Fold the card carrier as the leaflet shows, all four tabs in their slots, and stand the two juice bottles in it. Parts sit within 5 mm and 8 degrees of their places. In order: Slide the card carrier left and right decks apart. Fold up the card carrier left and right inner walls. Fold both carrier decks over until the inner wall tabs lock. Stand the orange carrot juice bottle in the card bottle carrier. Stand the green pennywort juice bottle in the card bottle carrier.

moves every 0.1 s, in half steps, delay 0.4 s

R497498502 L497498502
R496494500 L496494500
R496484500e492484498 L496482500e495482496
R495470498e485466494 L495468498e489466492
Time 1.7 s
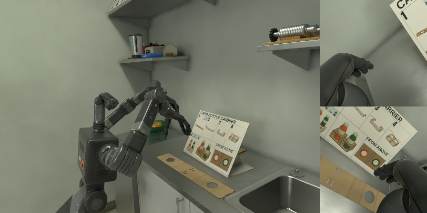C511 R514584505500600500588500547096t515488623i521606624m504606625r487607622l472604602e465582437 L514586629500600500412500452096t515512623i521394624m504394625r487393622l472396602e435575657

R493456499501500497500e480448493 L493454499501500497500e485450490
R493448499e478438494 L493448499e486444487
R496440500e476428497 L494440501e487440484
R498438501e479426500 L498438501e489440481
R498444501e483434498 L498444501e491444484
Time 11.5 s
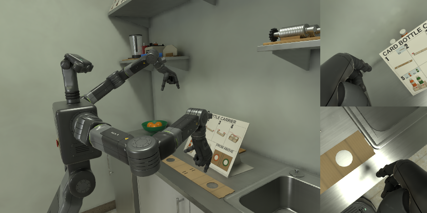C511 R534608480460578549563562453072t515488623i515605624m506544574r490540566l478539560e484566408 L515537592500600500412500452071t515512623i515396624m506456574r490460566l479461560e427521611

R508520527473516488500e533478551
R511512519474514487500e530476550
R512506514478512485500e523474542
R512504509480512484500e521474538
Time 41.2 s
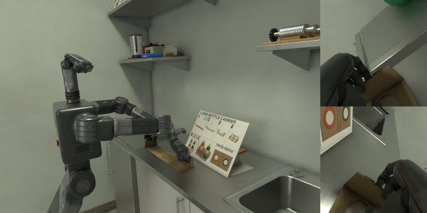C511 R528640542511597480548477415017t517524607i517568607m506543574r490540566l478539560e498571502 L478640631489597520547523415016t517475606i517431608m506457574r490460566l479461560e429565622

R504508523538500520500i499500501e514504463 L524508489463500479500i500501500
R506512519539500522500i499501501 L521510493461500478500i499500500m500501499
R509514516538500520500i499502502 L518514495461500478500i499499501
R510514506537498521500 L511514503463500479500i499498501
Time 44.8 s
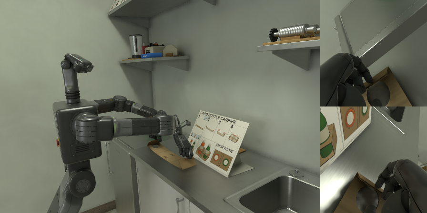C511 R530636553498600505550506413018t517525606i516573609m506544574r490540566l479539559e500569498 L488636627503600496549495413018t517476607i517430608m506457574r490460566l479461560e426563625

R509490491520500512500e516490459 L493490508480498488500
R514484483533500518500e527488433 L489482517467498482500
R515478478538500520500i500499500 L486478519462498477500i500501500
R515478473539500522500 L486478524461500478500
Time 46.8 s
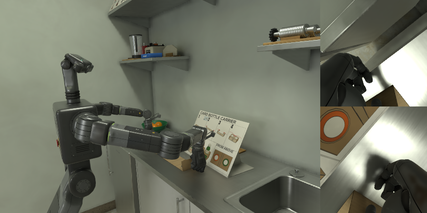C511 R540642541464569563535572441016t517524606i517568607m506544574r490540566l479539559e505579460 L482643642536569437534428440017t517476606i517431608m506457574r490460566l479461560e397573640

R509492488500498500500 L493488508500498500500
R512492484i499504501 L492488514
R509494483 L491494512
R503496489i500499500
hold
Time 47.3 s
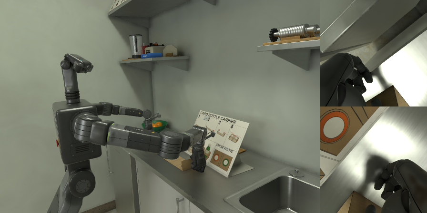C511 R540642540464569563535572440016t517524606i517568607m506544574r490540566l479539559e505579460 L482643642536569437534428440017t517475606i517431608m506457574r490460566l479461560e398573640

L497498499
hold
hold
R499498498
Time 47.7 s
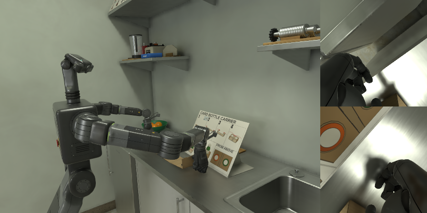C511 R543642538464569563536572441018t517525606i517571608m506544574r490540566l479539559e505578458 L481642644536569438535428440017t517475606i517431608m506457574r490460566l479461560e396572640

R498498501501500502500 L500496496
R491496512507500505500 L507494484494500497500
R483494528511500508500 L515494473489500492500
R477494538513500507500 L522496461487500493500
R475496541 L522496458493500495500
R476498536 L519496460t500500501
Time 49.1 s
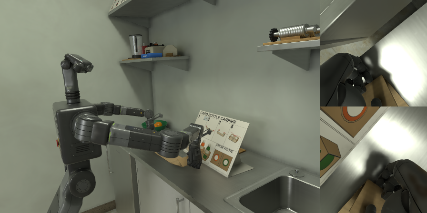C511 R536641549463567564534574442017t517525606i517570608m506544574r490540566l479539559e505579466 L487641634538567436534426442016t517475606i517431608m506457574r490460566l479461560e401573639

R484482525467500482500i501498499m500499500 L512482473533502518500
R479480532463498479500i501497499 L517480465537502521500
R476480536465498478500 L520480462535500522500i501504500
R481488527476500486500i500495499 L517486468524500514500t501501501i501506500
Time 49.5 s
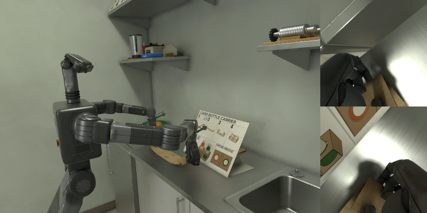C511 R536639550470580552541560431018t517524606i517571608m506544574r490540566l479539559e506575472 L488639633531580449541441431017t517475606i517429608m506457574r490460566l479461560e406569637

R491496512t500501500 Li501507500
R497502502497500499500i500494499 Li501508500
Ri501494498
Ri501494498m500501502
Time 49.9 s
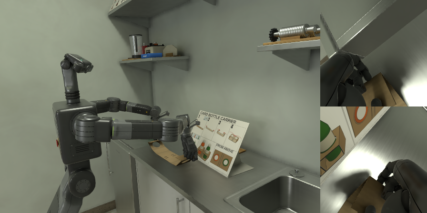C511 R533635554481593532547537420019t517524606i517573608m506543573r490540566l479539559e504570485 L490636629519593468547463420020t517476606i516426608m506457574r490460566l479461560e416565632

Lt499499500i500504499
Li500503499
R496500500500500500500t500501500m499501503 L502500492501502502500t499499499
R495494503497500499500 L508498486505502504500i500502499
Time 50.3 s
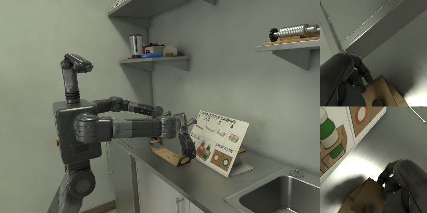C511 R533635555484595527548532418018t517524607i517571608m506543573r490540566l479539559e503569489 L490635628517595473548468418018t518477607i517431608m506457574r490460566l479461560e419564631

R493492508495500496500i501495499 L512494477507502505500i500501500
R491490512493500495500m500501502 L517490468507500505500
R488492516493500495500i500496499 L518488463506500503500i500500501
R485492522494500497500 L520488462506500503500
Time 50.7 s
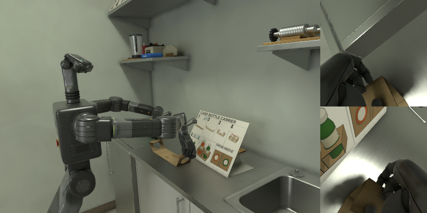C511 R533634555484595527548531418017t517524607i517570608m506543573r490540566l479539559e503569489 L490635628516595473548469418017t517476607i517433607m506457574r490460566l479461560e419564630

R482492526m500501502 L520488462i500499500
R482494529t500499500i500498499 L520492462e531494474
R483496528e487496530 L518496463m500499501
R483498528503500501500i500499499m500501501e488496527 L516498466497500499500
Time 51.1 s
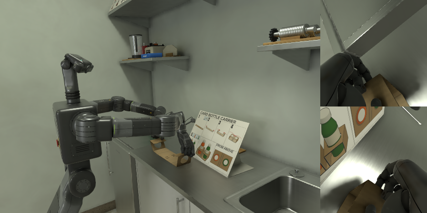C511 R532633557486596524549527417016t517525607i517568608m506543575r490540566l479539559e502568493 L493634624514596477549473417016t517476606i517432607m506457574r490460566l479461560e424563627

R486498519i500500499m501501500 L513498474496500497500
Ri500501500 L506500485
Rm500500499
R499498498i499501501
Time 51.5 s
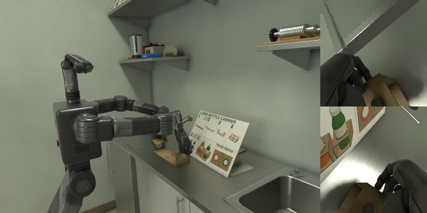C511 R528632562487597521549525416016t517524606i517567607m506544576r490540566l479539559e500568499 L497632617512597479549476416017t517476606i517431608m506457574r490460566l479461560e429562622

R499498498i499502501 Li499500500
hold
R500498496503500501500 L497498499497500499500
R506494485513500507500m500499500 L492494511489500492500
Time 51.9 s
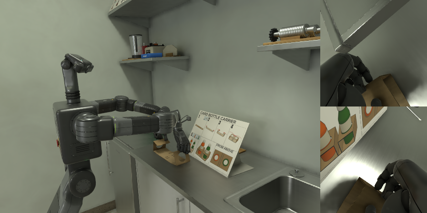C511 R527632565487597522549526417017t517524607i517568607m507544575r490540566l479539559e499567501 L499632614513597478549474417017t517476606i517431608m506456574r490460566l479461560e430562621

R512488473524500514500 L487488521477500488500
R518484463533500518500 L482484530469500481500
R519486460537500521500t500501500 L482486529463500479500
R520490462537500521500 L482490529463500479500t501500501i500501500
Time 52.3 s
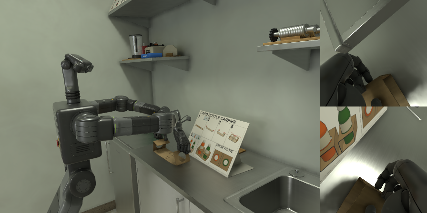C511 R527632565487597523549526417018t517524606i517569608m506544575r490540566l479539559e499567501 L499632614513597478549474417018t517476606i517430608m506456574r490460566l479461560e430562621

R519494464537500521500 L482494529463500479500i500501500
R517500465537500521500 L482498529463500479500i500501500
R519504464537500521500 L481504531463500479500i500499500
R523508462530500518500e500520438 L481508536470500482500
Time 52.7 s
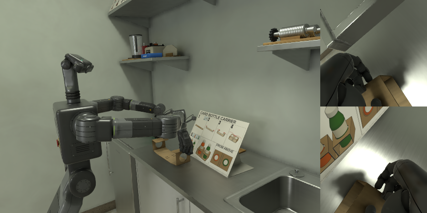C511 R530630561477589540545546423017t517524606i517570608m506543575r490540566l479539559e504569486 L497630618523589461545454423018t517476606i517430608m506456575r490460566l479461560e420563630

R531508457520500512500 L481508547480500488500
R545496450500500500500 L480496563502500499500
R552484449483500489500 L484482570519500510500i500501500
R540478464480500488500t500499500 L490480551520500512500
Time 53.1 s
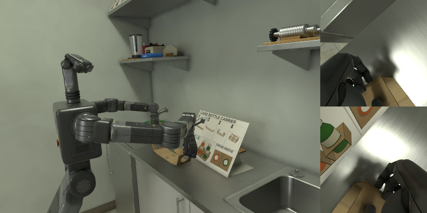C511 R533629555466573559537568437017t517525606i517570608m506543575r490540566l479539559e506574471 L494629623534573441537432437017t517476607i517431608m506456575r490460566l479461560e408567636

R517488481 L495488523
R502496495
L498496497502500499500
hold
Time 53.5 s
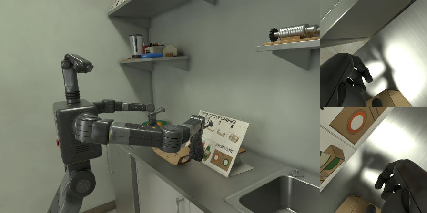C511 R539630548463568563535573441016t517525606i517570608m506543575r490540566l479539559e506573465 L491630632537568437534427441018t517476607i517430608m506456575r490460566l479461560e404568638

hold
hold
R509542483t499495500i499506500 L490542515t499505500i499494500
R517578472t499492500i499508500 L485578527t498508500i499492500
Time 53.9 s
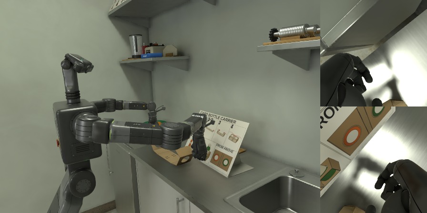C511 R543628544466574558537567436017t517524606i517570608m506543575r490540566l479539559e507571466 L490628637534574442537433436018t517476607i517431608m506456575r490460566l479461560e405566638

R509584479499500498500 L488584516501500502500
R495546507499500498500 L504546491503500501500t499504500
R480518530 L516518466
R474504540 L521504456
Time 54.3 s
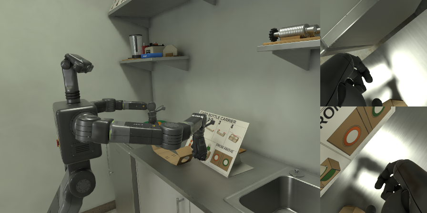C511 R544629544466574558538567436019t517523606i517571608m506543575r490540566l479539559e507572466 L490629637534574442537433436019t517477607i517430608m506456575r490460566l479461560e405567638

R470500544e500498537 L526498451
R471498546 L526496451
R473498542 L523498455
R475498541 L523498455
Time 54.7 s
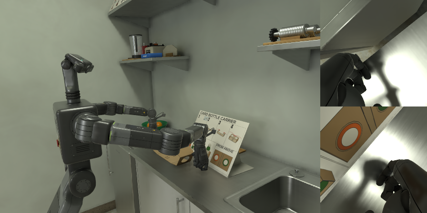C511 R544641544466575558538567436029t516517607i516578608m506543575r490540566l479539559e505578467 L490642638533575443538434435029t516483607i516423608m506456575r490460566l479461560e406572637

R475498537 L521498459t501500500
R476496536503500501500 L519496460497500499500
R480494530510500506500 L516494466490500494500
R483492528519500510500 L515492469483500489500
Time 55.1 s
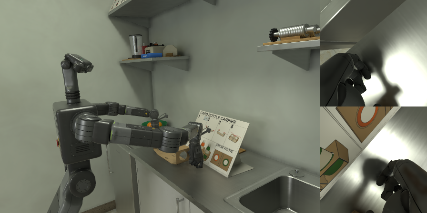C511 R539642552467575558538567436029t516516607i516578608m506543575r490540566l479539559e505578473 L495642629533575443537434435029t516483607i516423608m506456575r490460566l479461560e410573634

R485492522520500512500 L513492474479500487500
R485494522519500510500 L512494473480500488500t500501500
R484496520514500508500t501499500 L511496475484500493500
R486496519512500505500 L511496478490500494500t500502500
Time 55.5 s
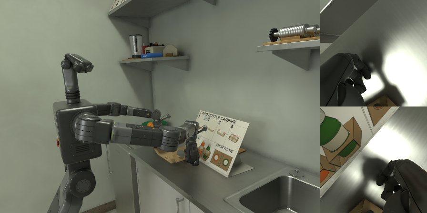C511 R535641559466573559537568437029t516517607i516578608m506543575r490540566l479539559e504579477 L499641622534573441537432437029t516483607i516423608m506456575r490460566l479461560e414573632

R491496512506500503500 L507496484
Lt500502500
hold
L498500497
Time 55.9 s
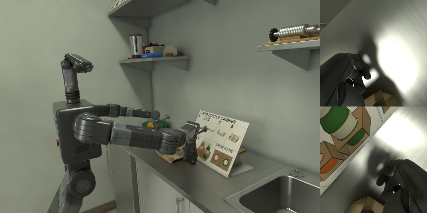C511 R532640564461563568532578446028t516517607i516578608m506543575r490540566l479539559e504581476 L501640618539563433531422446028t516483607i516423608m506456575r490460566l479461560e412576633

hold
R497496502t501505500i501495500 L500498496t501495500i501505500
R494492506495502496500 L502494492504502503500
R491488512490502494500i500495500 L505490488510502506500i500505500
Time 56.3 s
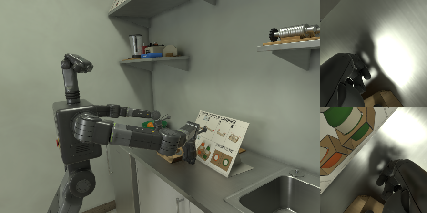C511 R531639566460560569531580448029t516517607i516578608m506543575r490540566l479539559e503582476 L503639616540560431530420448030t516484607i516423608m506456575r490460566l479461560e412576632

R488486516484502493500t500503500i500495500 L507486484517502509500t500496500i500504500
R487484518481500490500 L510484481519500510500
R487482518479500487500t500501500e499470548 L511482478522500511500t500498500
R487484518476500486500e495466549 L509486479523500512500
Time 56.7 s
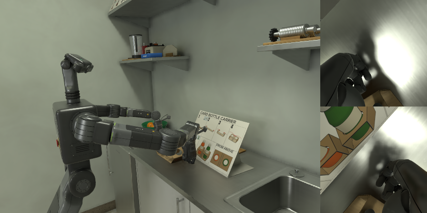C511 R531639566461561569531580448024t516520606i517574608m506543575r490540566l479539559e503582477 L503639615540561431530421447025t516481607i517426608m506456575r490460566l479461560e413576632

R488488516476500486500t500499501 L507486480524500514500t501499501
R490490515477500488500t501502500i501495499m500500498r500500499l500500499 L506490483524500514500t500499500i500503499m500501499r500500499
R491492512481500490500t500505499i501492497m500500497r500500497l500500497 L506492483520500512500t500496499i501507497m500500497r500500497l500500498
R491494509483500491500t501507498i502491496m500500497l501500497 L507494487517500509500t500495498i501509497l501500497
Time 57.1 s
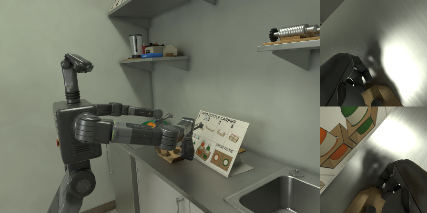C511 R529637569465570562535571439018t516523606i517570608m506543575r490540566l479539559e503578483 L504637613535570438535429439019t516477606i517430608m506456575r490460566l479461560e418573630

R494494506489500492500t500505499i501493498m500500497r500500497 L504494491512500505500t500497499i501506498m500500497r500500497
R497494502i500497500m500500497r500500497l501501498 L502496495508500502500t501498500m500500497r500500497l501499497
Rt500500501m500500497l501501498 Li500502500m500500497
R497498499m500500497r500500497l500500498 L498498497t500500501m500500497r500500497l500500498
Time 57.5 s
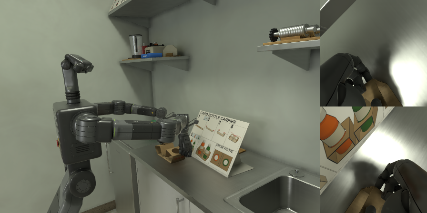C511 R528636571471581551540559430016t517524606i517567608m506543573r490540565l478539558e502573492 L505636610529581449540442429017t517475606i517431607m506456574r490460565l479461559e424569626

R497500499r500501498l500501498 Lt500500501i500501501m500500497r499499498l500499498
Ri500499501m500501499r499501499l500501500 Lm500500499r499499499l500499500
Rm500500501r499501501l500500501 Lt500501501m500500501r500499501l500500501
Ri500500501m500500503r500500502l500499502 Lm500500503r500500502l500501502
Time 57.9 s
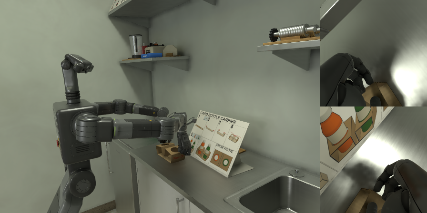C511 R527635572474584547542554427009t517529605i518563607m506543569r490540561l479540555e501572495 L506636609527585454541447426012t517473605i518436606m506456570r491460561l479460555e427568624

R497500499497500499500r500500503l500499502 L499498498501500502500m500500503r500500503l500501502
R497500499495500498500m500500503l500499502 L502498495504500503500t500502500i499495500m500500503
R497498502493500495500r500500502l500500502 L504498491506500503500r500500502l500500502
R496498505490500494500t500500501m500500502 L505498488506500503500t500503501i499495500m500501503r500501503l501501503
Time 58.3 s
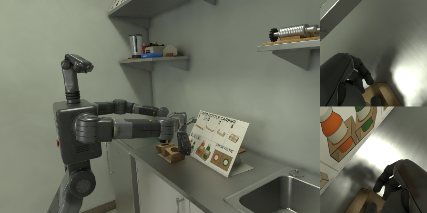C511 R527635572474584547542554427010t517528605i518562607m506544567r490541560l479541554e501572495 L506636609527585454541447426012t517473606i518436607m506456568r490459560l479459555e427568624

R496498505489500492500t500497501i499507500r500500501 L503496489507500505500m500500503r500500502
R497498502t500500501i500499500r500500501l501500501 Lr500500502l500500502
Rt500498501i499504500m500500502r500500502l500500502 L500498496
Rt500497501i499503500m500500502r500500502 Lt500501501
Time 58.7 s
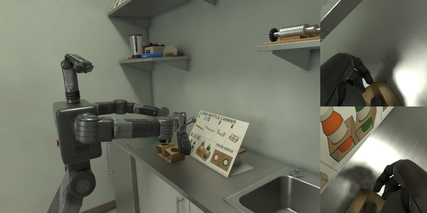C511 R527635572475586545543551425009t517528605i518562608m506543571r490541563l478539557e500572497 L506636609526586455542448425015t517474605i517433607m506456571r490459563l478460557e428568623

Rt500496501l500500501 L499498498
Rt500496501
Ri500501500
R497498499t500498500 L498498497
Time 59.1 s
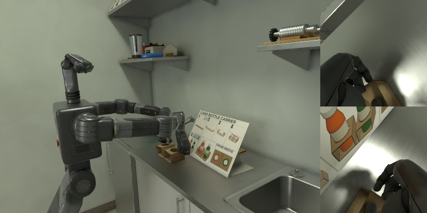C511 R527635573477589540544546423012t517527606i518565608m506543572r490540564l479539558e499571500 L507635608524588458543452424017t517476606i517431607m506456574r490460565l479461560e430567621

R496496500496500497500 L497498495503500501500
R496496500495502498500
L499498494
Rt500501501
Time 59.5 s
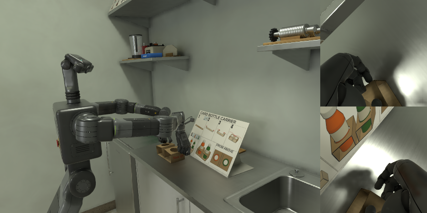C511 R527635573477589540544546423018t517523607i517569608m506543574r490541566l478539559e499571500 L507635608524588458543452424018t517476607i517431607m506456574r490460566l478461560e430567621

hold
hold
Rt500501500 Lt499500500
hold
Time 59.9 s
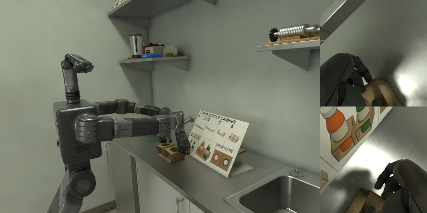C511 R527635573478590538544544422019t517523606i517569608m506543574r490541566l478539559e498571501 L507635608523588459543453423018t517476607i517430607m506456574r490460566l478461560e430567621

Rt500501500 Lt500499500
R497500499 L500498496t500499500
L501500493
R499502498 L502500492
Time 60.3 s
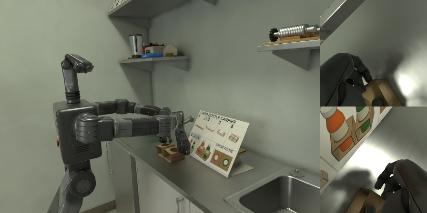C511 R527635573478590538544544422018t517523607i517569608m506543574r490541566l478539559e498571501 L507635607523588459543453423018t517476607i517430607m506456574r490460566l478461560e430567621

L502500492
L501500493
hold
Li500501501
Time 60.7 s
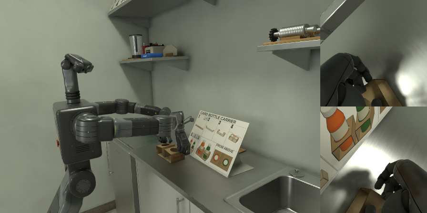C511 R527635573478590538544544422017t517524606i517569608m506543574r490541566l478539559e498571502 L507635607523588459543453423018t517476607i517430607m506456574r490460566l478461560e430567621

hold
hold
R496500500
R495500503
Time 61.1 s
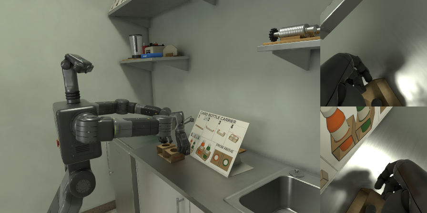C511 R527635573478590538544544422017t517524606i517569608m506543574r490541566l478539559e498571502 L508635606523588459543453423018t517476607i517430607m506456574r490460566l478461560e431567620

L497500499i500501499
Lt500499499
hold
R498500497 L499500498
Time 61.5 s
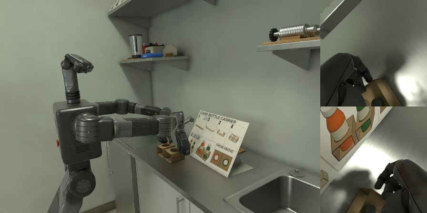C511 R527635573478590538544544422017t517525606i517569608m506543574r490541566l478539559e498571502 L508636606523588459543453423018t517476607i517430608m506456574r490460566l478461560e431567620

Li500501500
hold
hold
R499500498
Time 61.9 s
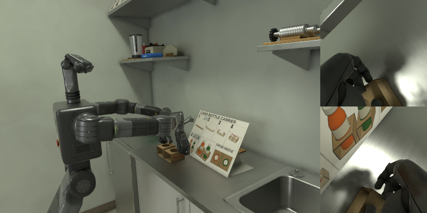C511 R526636574478590538544544422016t517525606i517569608m506543574r490541566l478539559e498571502 L507636606523588459543453423017t517476606i517430608m506456574r490460566l478461560e431567620

Rt500500501 Lt501499501
L500500496
R497502499
L502500495
hold
L502502495t500500501
R497504499
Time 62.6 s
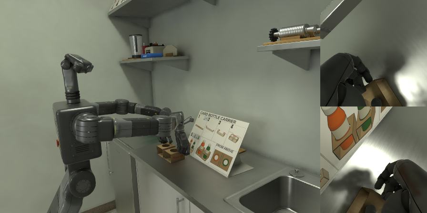C511 R526636574478590538544544422017t517524606i517569608m506543574r490541566l478539559e498571502 L507636606523588459543453423017t517475606i517431608m506456574r490460566l478461560e431567620

L501504493
Rt500499501 L501506493t501501501
R499506498
hold
hold
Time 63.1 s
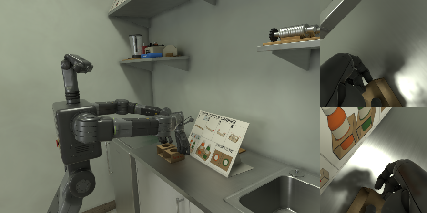C511 R526636574478590538544544422017t517525606i517569608m506543574r490541566l478539559e498571502 L508636606523588459543453423017t517475606i517430608m506456574r490460566l478461560e431567620

R499488494 L500496496
R501468490 L497486499
R502440478496500497500 L495472503
R499420466494502497500 L490458506503500501500
R493406451490504494500t500501499 L482448508t500500499i500499500
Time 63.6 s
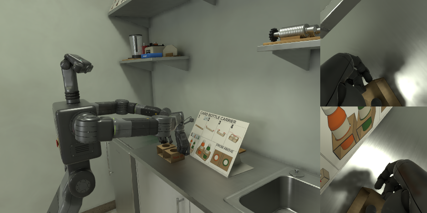C511 R526636574478590539544544422017t517524606i517569608m506543574r490541566l478539559e497571502 L508636606524588459543453423017t517475606i517430608m506456574r490460566l478461560e431568620

R493400442488506495500e519442464 L476444506t499500499
R494398439485506494500e515438464 L471448509503500501500
R495398437483506494500e509420470 L468450509
R495402434482508492500e501402470 L466452509503502501500
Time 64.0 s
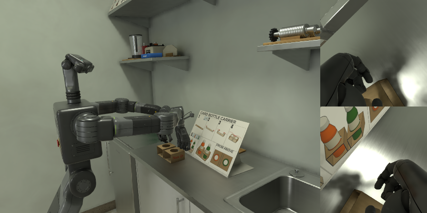C511 R527625570480591536544541420017t517524607i517569608m506543574r490541566l478539559e500567499 L507631607523588459544453423017t518476607i517431608m506456574r490460566l478461560e430565621

R500404429479508491500e493392472 L465450508501502502500
R501406424477510492500e484388475 L464450506502502503500
R503408423475510491500e475392480 L464450509
R505408422474512489500e466392484 L465452508503500501500
